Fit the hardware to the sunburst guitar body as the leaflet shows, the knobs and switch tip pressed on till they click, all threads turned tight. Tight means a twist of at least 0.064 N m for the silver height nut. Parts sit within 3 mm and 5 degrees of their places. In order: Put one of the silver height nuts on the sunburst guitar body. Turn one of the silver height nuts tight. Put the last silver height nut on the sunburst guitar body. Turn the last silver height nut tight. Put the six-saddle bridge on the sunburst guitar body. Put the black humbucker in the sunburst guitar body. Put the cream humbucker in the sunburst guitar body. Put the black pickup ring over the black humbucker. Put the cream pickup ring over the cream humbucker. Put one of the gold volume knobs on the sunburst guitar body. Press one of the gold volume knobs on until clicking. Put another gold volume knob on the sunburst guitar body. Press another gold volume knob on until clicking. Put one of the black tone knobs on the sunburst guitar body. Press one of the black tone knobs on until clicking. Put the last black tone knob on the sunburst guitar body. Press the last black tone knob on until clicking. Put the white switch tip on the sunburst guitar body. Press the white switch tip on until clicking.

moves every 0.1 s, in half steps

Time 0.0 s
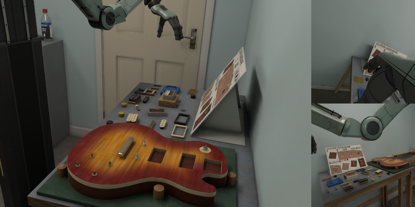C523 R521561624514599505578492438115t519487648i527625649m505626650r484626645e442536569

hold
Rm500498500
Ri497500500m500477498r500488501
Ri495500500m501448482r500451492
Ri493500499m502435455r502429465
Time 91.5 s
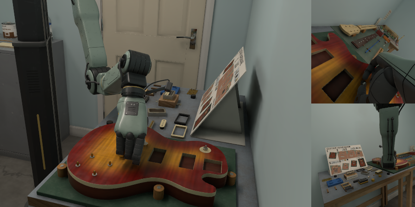C523 R491610411500600500495500400010t522535628i525576631m508553586r486549577e450589510

Rt487502500i512496500
Rt487504500i510495500
Rt494504500i505494500
Rt500506500i499493499
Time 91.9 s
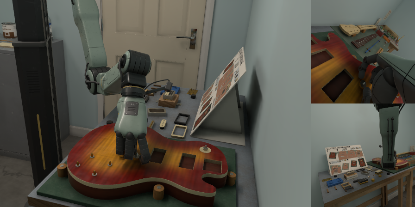C523 R491610411500600500495500400003t509539628i537570631m508553586r486549577e450589510

Rt504507499i496493498
Rt505505499i496494498
Rt505504499i497497499
Rt506503499i497497499
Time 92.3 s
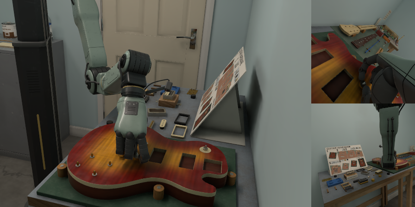C523 R491610411500600500495500400000t511541629i534567631m508553586r486549577e450589510

Rt507503498i496498498
Rt507503498i495498498
Rt507503498i494498498
Rt508503498i495497498
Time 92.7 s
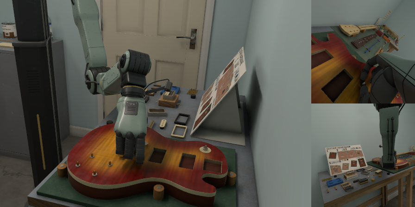C523 R491610411500600500495500400004t517539629i528571632m508553586r486549577e450589510

Rt507504497i495496497
Rt506504497
Rt503499499i498500499
Rt502498500i500503500
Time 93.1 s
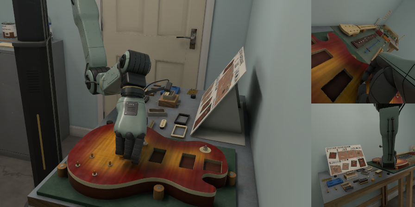C523 R490610411500600500495500400006t523538628i524571631m508553586r486549577e450589510

Rt502497500i500505500
Rt499498500i501504500
Rt493499500i505501500
Rt487501500i510497500
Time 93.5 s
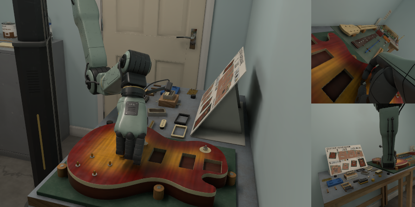C523 R491610411500600500495500400010t520536628i527575631m508553586r486549577e450589510

Rt486503500i512495500
Rt491504500i507495499
Rt498505500i502494499
Rt504507499i497493498
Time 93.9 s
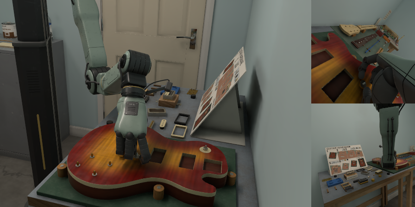C523 R491610411500600500495500400002t509540628i536568630m508553586r486549577e450589510

Rt505507499i496493499
Rt505504499
Ri497498499
R500502500t506503498i496498498
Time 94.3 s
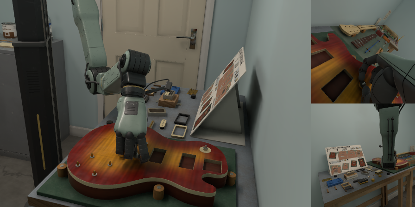C523 R491609411500600500495500400000t512541629i534567631m508553586r486549577e450589510

Rt507503498i495499498
Rt508503498i495498498
Rt508503498i495498498
Rt508503498i495497498
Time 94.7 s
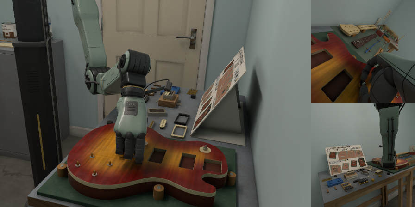C523 R491610411500600500495500400004t518539629i528570631m508553586r486549577e450589510

Rt507504498
hold
Rt503499499i499501499
Rt502498499i499504500
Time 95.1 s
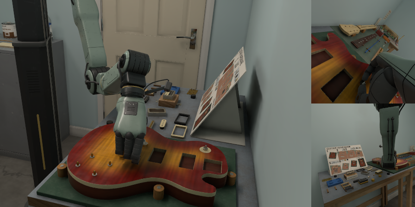C523 R490610411500600500495500400006t523538629i524572631m508553586r486549577e450589510

Rt501497499
Rt496498500i504503500
Rt490500500i509499499
Rt486502500i512496499
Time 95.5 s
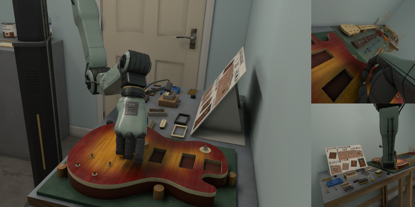C523 R491610411500600500495500400009t517536628i530574631m508553586r486549577e450589510

Rt488504500i509495500
Rt495505500i504494500
Rt501506499i498493499
Rt505507499i496493498
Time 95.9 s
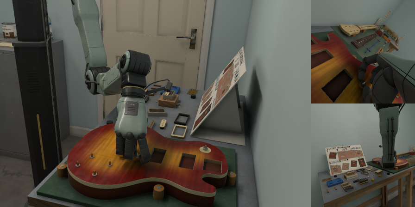C523 R491610411500600500495500400000t510542628i535567630m508553586r486549577e450589510

Rt505505499
Ri497497499
Rt506503499i496497498
Rt507502498i495498498
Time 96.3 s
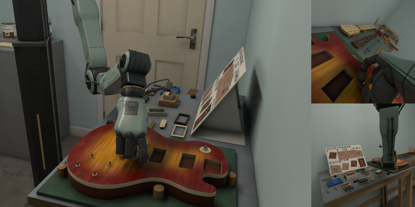C523 R491610411500600500495500400001t512541629i533568631m508553586r486549577e450589510

Rt508502498i495498498
Rt508503498i495497498
Rt508504498i495497498
Rt507504497i496496497
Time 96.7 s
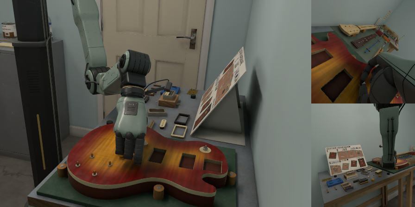C523 R490610411500600500495500400005t520538629i526571632m508553586r486549577e450589510

Rt506504497
Rt502499499i498501499
Rt502498500i499503500
Rt501497500i499505500
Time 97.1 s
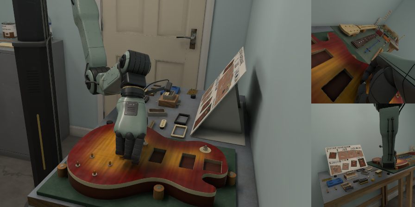C523 R491610411500600500495500400007t524537628i524573631m508553586r486549577e450589510

Rt498498500i502504500
Rt492499500i507501500
Rt487501500i511497499
Rt487503500i511495499
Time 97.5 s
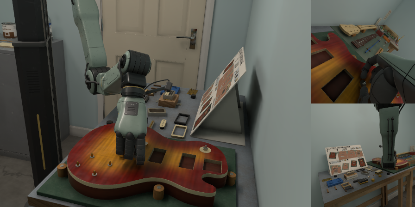C523 R491610411500600500495500400008t514536628i533574631m508553586r486549577e450589510

Rt492504500i506494499
Rt499506500i500493500
Rt504507499i496493499
Rt505507499i496493499
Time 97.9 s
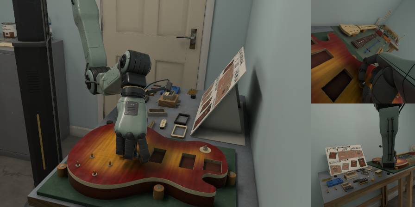C523 R491610411500600500495500400000t510542628i534566630m508553586r486549577e450589510

Rt505504499i497497499
Rt506503499
Rt507503498i496498498
Rt507503498i495498498
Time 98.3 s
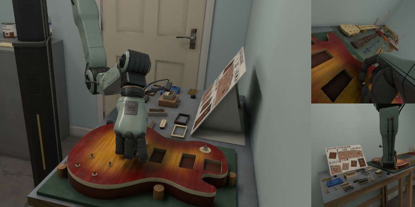C523 R490610411500600500495500400001t513540629i533567631m508553586r486549577e450589510

Rt508503498i495498498
Rt508503497i495497497
Rt507503497i495497497
Rt507504498
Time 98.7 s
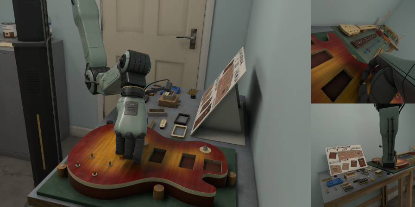C523 R491610411500600500495500400005t520538629i525571631m508553586r486549577e450589510

hold
Rt503499500i500502500
Rt502497499i500504500
Rt500497500
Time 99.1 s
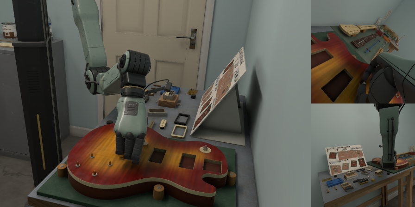C523 R491610411500600500495500400008t524536628i524574631m508553586r486549577e450589510

Rt494498500i504502500
Rt489501500i510499500
Rt486503500i512496500
Rt490504500i509495500
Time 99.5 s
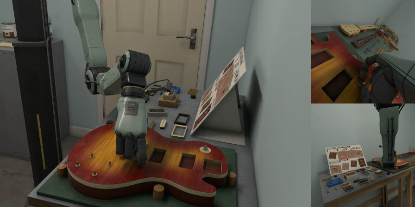C523 R491610411500600500495500400007t511537628i535573631m508553586r486549577e450589510

R500500500t496505500i502494499
Rt502507499i497493498
Rt505507499i495493498
Rt505504499
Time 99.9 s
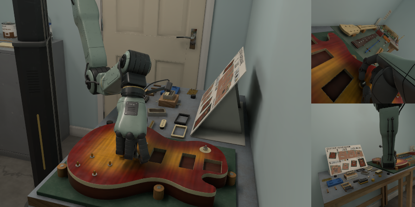C523 R491610411500600500495500400000t510542629i534567630m508553586r486549577e450589510

Rt505503499i497497499
Rt506503498i497497498
Rt507503498i496498498
Rt508503498i495498498
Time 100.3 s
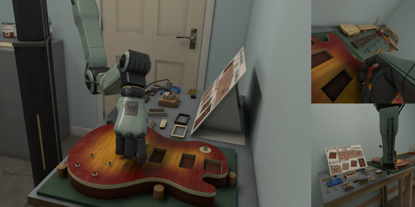C523 R491610411500600500495500400002t514540629i531569631m508553586r486549577e450589510

Rt508503498i494498498
Rt508503498i495497498
Rt507504497i496496497
Rt506504498
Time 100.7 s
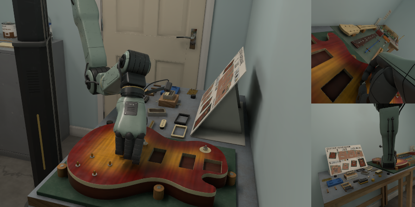C523 R490610411500600500495500400005t522538629i524571631m508553586r486549577e450589510

Rt503499499i499501499
Rt502498500i500504500
Rt500497500
Rt496497500i502503500
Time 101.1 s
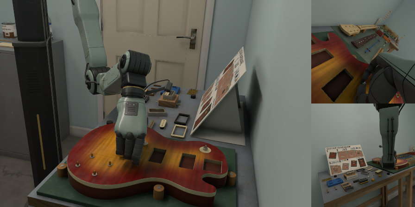C523 R491610411500600500495500400009t524536628i524575631m508553586r486549577e450589510

Rt491499500i508500500
Rt487502500i512497500
Rt488504500i511495500
Rt493505500i505494500
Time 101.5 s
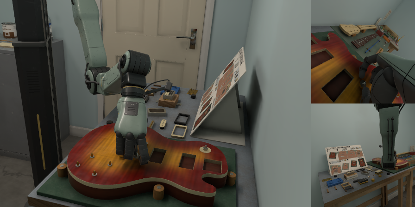C523 R491610411500600500495500400005t510538628i537571631m508553586r486549577e450589510

Rt500506499i499493498
Rt504507499i495493498
Rt506505499
hold
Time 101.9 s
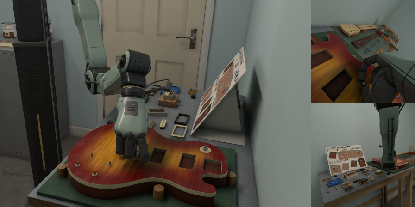C523 R491610411500600500495500400000t511541629i534567631m508553586r486549577e450589510

Rt506503499i497497499
Rt506503498i496498498
Rt507503498i495498498
Rt508503498i495498498
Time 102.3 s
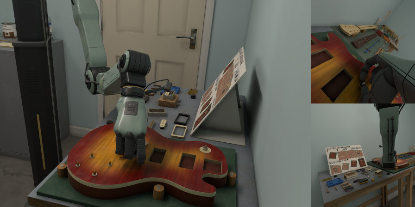C523 R490610411500600500495500400003t515539629i530569631m508553586r486549577e450589510

Rt508503498i495497498
Rt507504498i495497498
Rt506504498i497496498
Rt504499499i498500500
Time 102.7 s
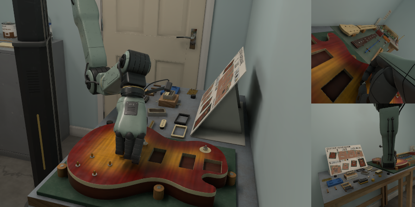C523 R490610411500600500495500400005t521538629i524571631m508553586r486549577e450589510

Rt503499499i500503500
Rt502497499i499505500
Rt499498499i501504499
R500500500t493499500i506501500
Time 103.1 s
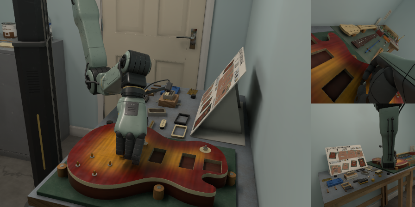C523 R491610411500600500495500400010t523536628i524575631m508553586r486549577e450589510

Rt488501500i511497499
Rt487503500i512495500
Rt491504500i507495500
Rt497505500i501494500
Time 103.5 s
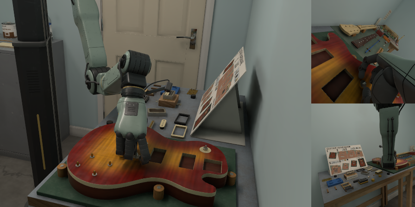C523 R491610411500600500495500400004t509539628i537570631m508553586r486549577e450589510

Rt503507500i497493499
Rt505507499i495493498
Rt505504499
Rt505503499i497497498
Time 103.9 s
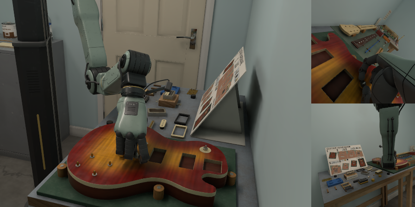C523 R491610411500600500495500400000t511542629i534567631m508553586r486549577e450589510

Rt506503498i496498497
Rt507503498i495498498
Rt508502498i495498498
Rt508503498i495497498
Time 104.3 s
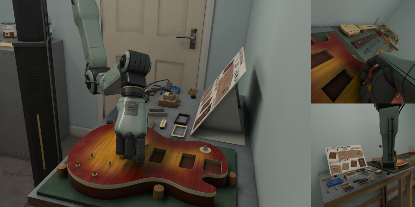C523 R491610411500600500495500400004t516539629i529570632m508553586r486549577e450589510

Rt508503498i495496497
Rt507504497
Rt505505498
Rt502499499i499501499
